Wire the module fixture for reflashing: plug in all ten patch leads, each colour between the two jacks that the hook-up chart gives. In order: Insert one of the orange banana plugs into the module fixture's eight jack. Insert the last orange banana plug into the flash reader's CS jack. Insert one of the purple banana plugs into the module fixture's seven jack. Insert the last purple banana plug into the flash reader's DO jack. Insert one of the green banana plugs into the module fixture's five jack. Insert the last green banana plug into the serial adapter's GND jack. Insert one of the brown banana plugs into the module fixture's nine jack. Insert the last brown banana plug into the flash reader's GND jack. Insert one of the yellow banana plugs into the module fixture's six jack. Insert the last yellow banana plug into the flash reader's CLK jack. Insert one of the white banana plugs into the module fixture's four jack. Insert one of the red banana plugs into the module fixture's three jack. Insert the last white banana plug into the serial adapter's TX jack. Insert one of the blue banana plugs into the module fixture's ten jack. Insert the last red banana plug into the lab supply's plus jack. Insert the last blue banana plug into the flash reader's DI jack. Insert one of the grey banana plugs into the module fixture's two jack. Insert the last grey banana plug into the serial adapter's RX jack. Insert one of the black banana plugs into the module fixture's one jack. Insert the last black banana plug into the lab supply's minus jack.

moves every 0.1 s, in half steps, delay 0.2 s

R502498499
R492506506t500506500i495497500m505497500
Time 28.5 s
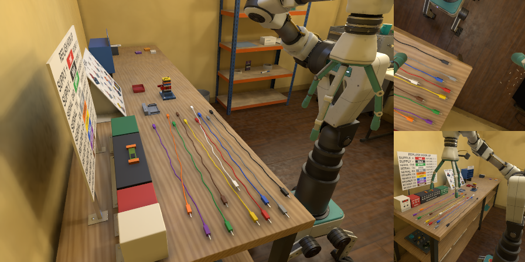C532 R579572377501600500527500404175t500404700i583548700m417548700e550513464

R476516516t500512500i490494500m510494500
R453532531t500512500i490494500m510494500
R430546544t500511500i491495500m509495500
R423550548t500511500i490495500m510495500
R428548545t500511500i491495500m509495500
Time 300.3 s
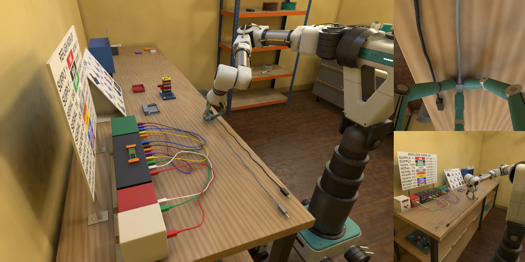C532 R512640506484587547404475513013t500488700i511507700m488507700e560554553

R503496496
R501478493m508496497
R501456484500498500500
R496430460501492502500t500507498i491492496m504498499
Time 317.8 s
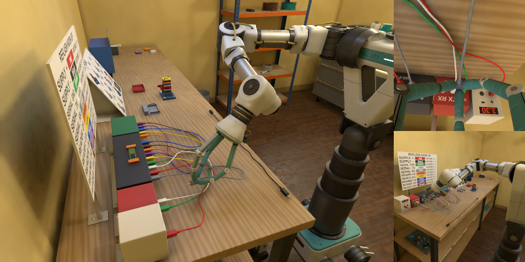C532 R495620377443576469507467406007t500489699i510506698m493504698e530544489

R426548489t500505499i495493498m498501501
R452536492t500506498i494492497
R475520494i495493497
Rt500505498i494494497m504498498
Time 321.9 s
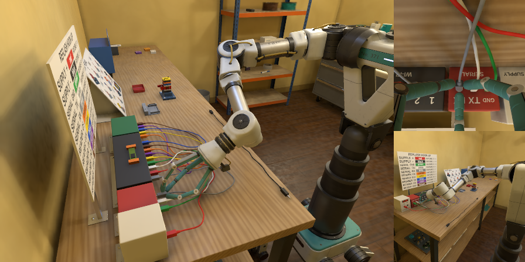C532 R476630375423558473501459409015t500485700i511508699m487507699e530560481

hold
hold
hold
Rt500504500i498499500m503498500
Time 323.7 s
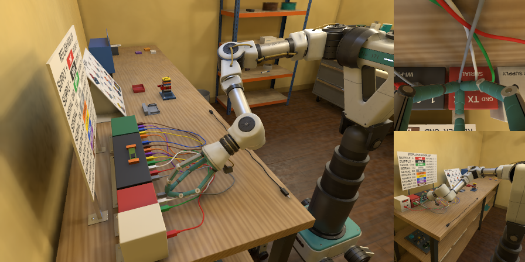C532 R477630375421556473502458409000t500495699i506504700m497503700e531562481

R483490493t500511497i487492495m512493495
R480490492t500509497i490494496m509494496
R478490491
R478492491
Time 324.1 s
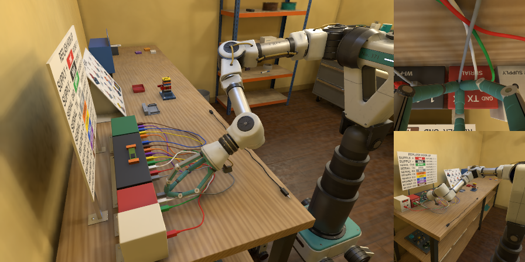C532 R476629375422556473501458409000t500494700i506503700m497502699e530561481

R480494492i489495496
R480492492
hold
hold
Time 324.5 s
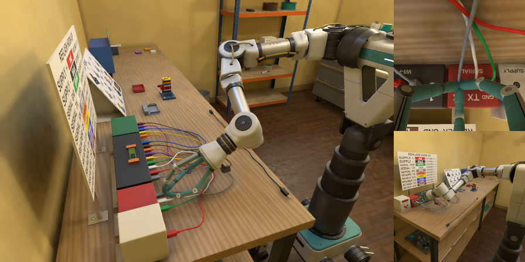C532 R475629374422557473501459409000t500493700i507502700m497502699e530560480

hold
R489494496t500510497
R497496499t500506498i493499497m503498497
R502496499t500498499i501503499m495503499
R505494502t500492500i506506500m490506500
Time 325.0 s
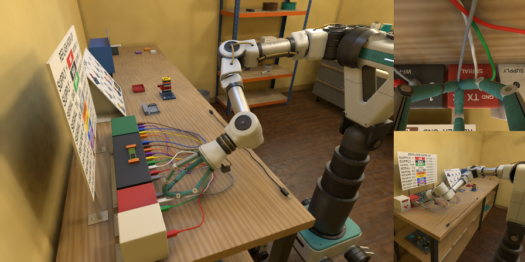C532 R475629374422557473501459409000t500492699i507501700m497501699e530560480

R514478511t500490501i508506501m490506501
R522464527t500492501e497476530
R530448554500504500500t500498500i502502500
R537446582501512497500
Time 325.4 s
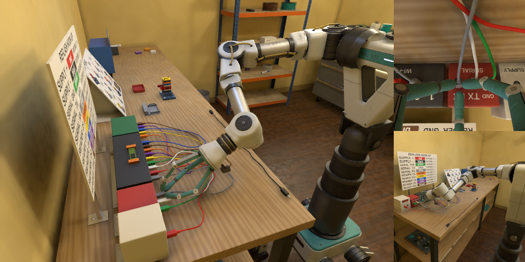C532 R475628375422556473501458409015t500485699i512507699m488507699e530560481

R543450604502522495500t500501500
R543458613502532490500e502472556
R541466618504540489500
R538470617503546488500
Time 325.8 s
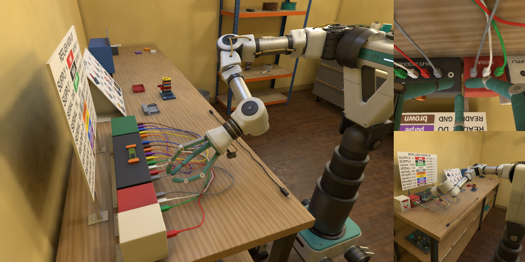C532 R480621386421557477496458409020t500483699i514509699m486508699e530555490

R537478620503548488500
R537482620502550486500e506494541
R538486621502550486500e507492543
R535486621500548487500
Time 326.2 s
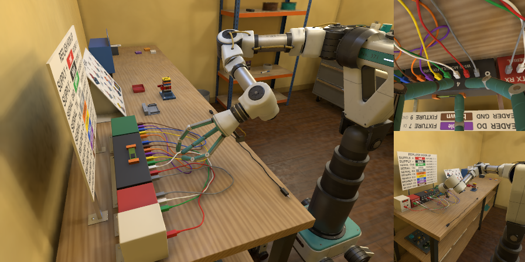C532 R486616406422562495474460412020t500484700i514509699m486508699e531553498

R533490621500548487500
R532490622498548486500e515486559
R533494624498548486500e516456557
R533494624496548487500e519438559
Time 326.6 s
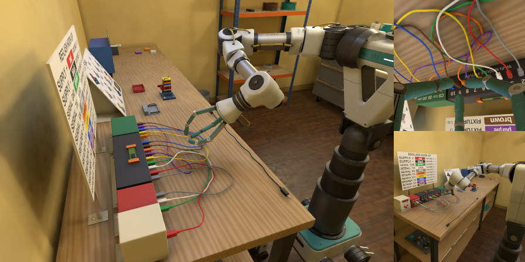C532 R492615427428568515449463423020t500484700i514509699m486508699e532552506

R533498624497548488500e523432562
R533500624494550487500e529452570
R531502625494550487500e535474583
R531502625492548488500e542494588
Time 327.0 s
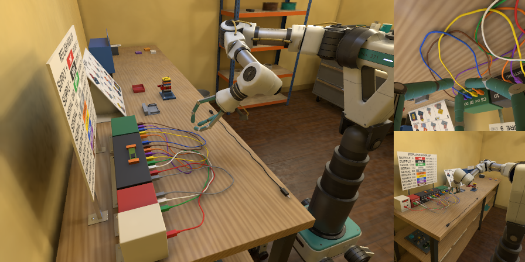C532 R498615449439573531428466440020t500484700i514509699m486508699e535544516

R529506626492548488500e548504592
R528506624491548491500e554508594
R529510626491548491500e561514595
R529514626491548491500e566514597
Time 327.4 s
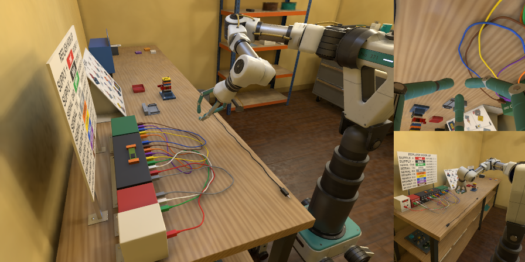C532 R503616470454578542413469463020t500484700i514509699m486508699e541541529

R527516627489548492500e572514594
R529520626490546494500e577516592
R529524626490542494500e585518590
R532532627491536495500
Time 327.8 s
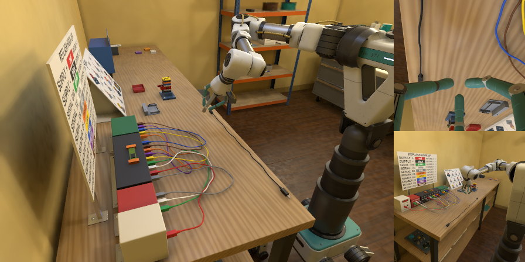C532 R508619491470583547405472489020t500484700i514509699m486508699e551543544

R532542622495524498500
R529554612497514499500
R522554583
R514550553
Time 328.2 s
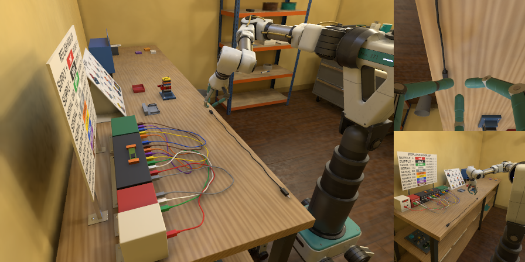C532 R514624511483586548404475511020t500484700i514509699m486508699e565546558

R509534524
R505518511
hold
hold
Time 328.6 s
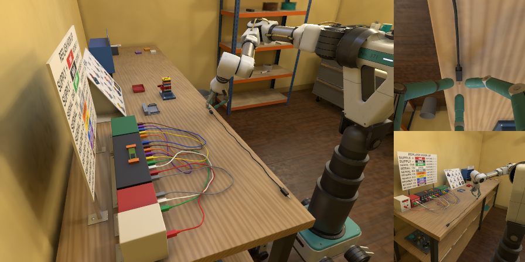C532 R516633523484586548404475513020t500484700i514509699m486508699e574549564

hold
R503506496498498501500
R503516496498496501500
R503524496
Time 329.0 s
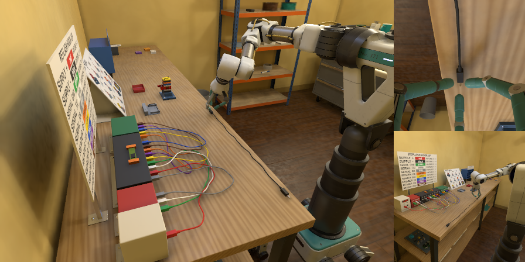C532 R516634523484586548404475513020t500484700i514509699m486508699e574550565

R502526499
R501522497
R502518499
R502510499
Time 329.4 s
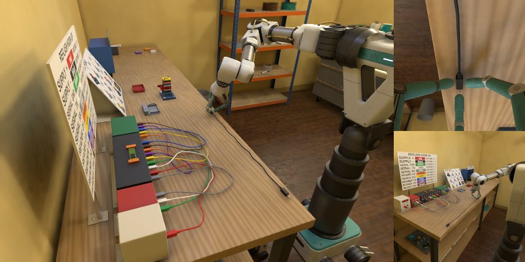C532 R516638523483587547404475512020t500484700i514509699m486508699e574550565

R502504499
hold
hold
Rt500505500i496497500m504498500
hold
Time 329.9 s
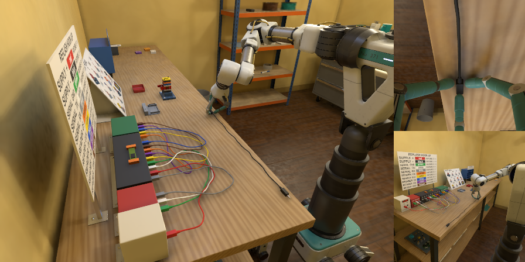C532 R516639523483587547404475511020t500484699i514509699m486508699e573551564

Rt500505500i496497500m504498500
Rt500499500i501500500m504497500
Rt500499500m505497500
Rt500505498i494496498m505497498
Rt500509497i489494496m509495496
hold
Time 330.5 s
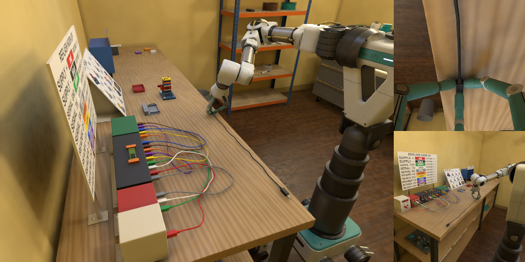C532 R516639523483587547404475511014t500487700i512507700m488506700e573551564

R502488495i491494497
R501468488i492493497
R498442468500496500500t500507498i491492496
R494422441500490500500t500509497i490490495m502499500
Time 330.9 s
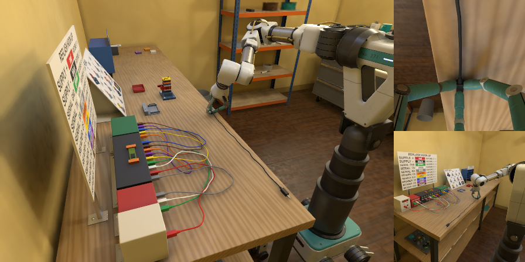C532 R516639523483587547404475511009t500489699i510507699m492505698e573551564

R488418410503480501500i490489495
R488426391505468502500i490488495m501500500
R486438378508458503500
R486450374506452504500e431480438
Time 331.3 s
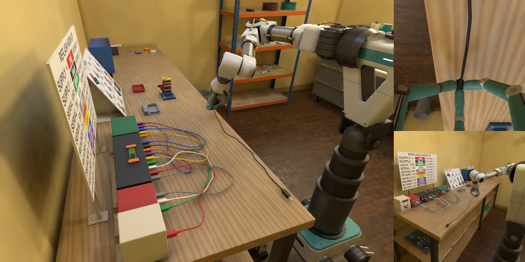C532 R515629515480587546404474507006t500490699i509507699m495503697e570549562

R484460373506452504500i491487495
R484466373506450504500
R482474374504450505500t500509497i490487494m500501500
R481478372505450506500
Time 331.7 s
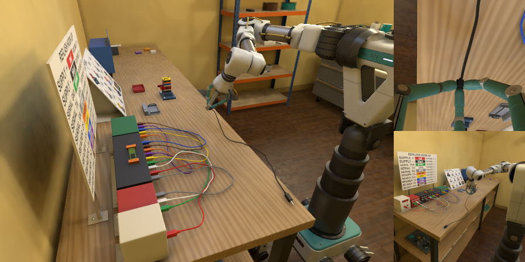C532 R511621495468585543405473482006t500490699i510507699m495503697e558546551

R480482370503450507500e447488426
R480484370503450507500
R478486371503450507500
R477490372503450507500
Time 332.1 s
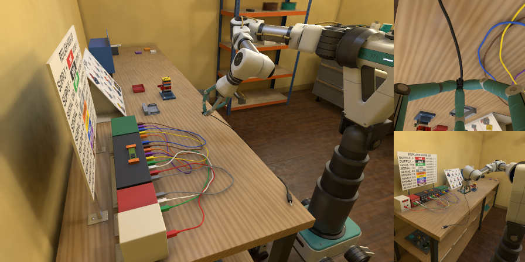C532 R507617475455582535415472457006t500490699i510507699m495504697e547544539

R475494372503450505500t501510497m499500501e466496439
R473496373501450506500e472496440
R471500374502450508500e474496441
R470502372500448509500
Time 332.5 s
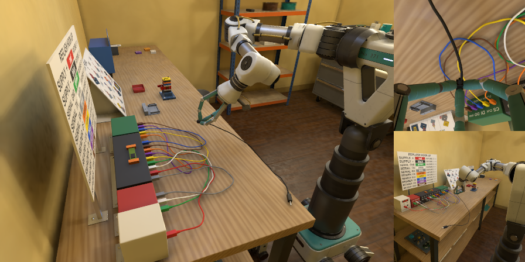C532 R502616453444580523431470434006t500490699i510507699m494504698e540543526

R469506375500448509500
R466508377499448507500t501512496i488486494m502499500
R464512378499450507500t501513495i487485493m503498499
R459516378497450508500t501513495i486484492m504497498e487510460
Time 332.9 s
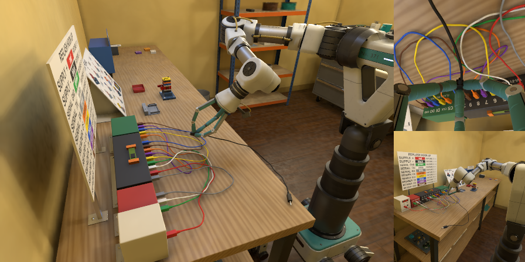C532 R496616432437577507453469418007t500490699i510507699m493504698e535542516

R456520379497450508500t501513495i487484492
R450526380497454508500t501513495m503498499
R445534384496462506500m502499500
R439544390498474505500
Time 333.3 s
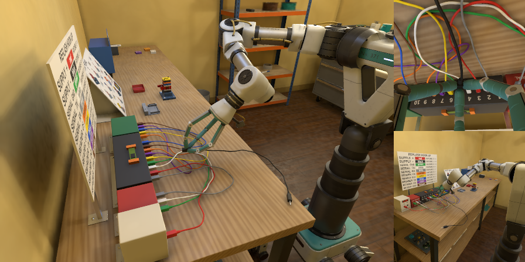C532 R489619411435575489478467408006t500490699i510507699m495503698e533544508

R438548408e489530430
R446544433
R461534459498496501500
R480518481498498501500
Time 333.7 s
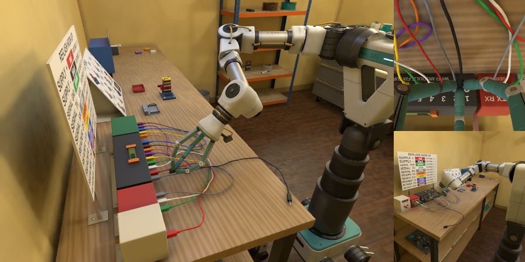C532 R479625392436573477495466406005t500490699i510507699m495503698e530548497

Rt501508497i491488495m499501500
Rt501508497
R502498499t501509497
Rt501510496i489487494
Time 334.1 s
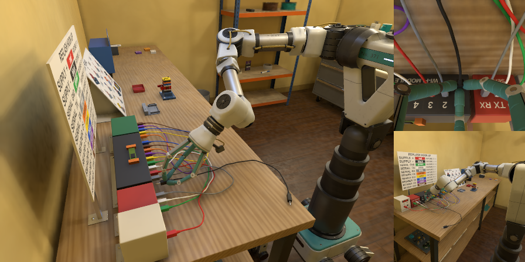C532 R474630387436573476496466406006t500490699i510507699m495503698e530551492

hold
R495498498500498500500
R489498496t501509497i490488495
R487498495501498497500
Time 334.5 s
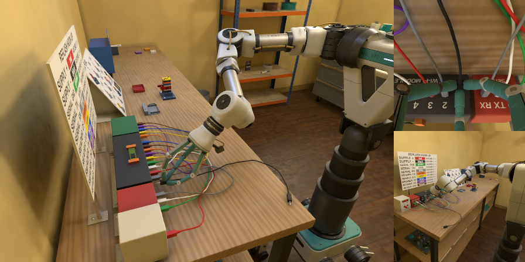C532 R474630387436573476496465406007t500490698i510507699m494504698e530551492

R488498494
R490496494
R491496495t501510497i489487494m500499500
R496496495501500502500
